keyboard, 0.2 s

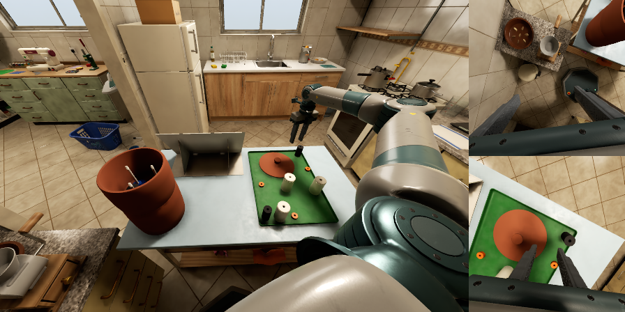R 346 530 698, -1 100 -1, 94 1 35, 48. L -575 188 -61, 0 100 0, 86 0 51, 128. Base. Head -31 43. Camera 689, 0 68 73, 100 0 0

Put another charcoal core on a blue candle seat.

R> d32 f20 w19
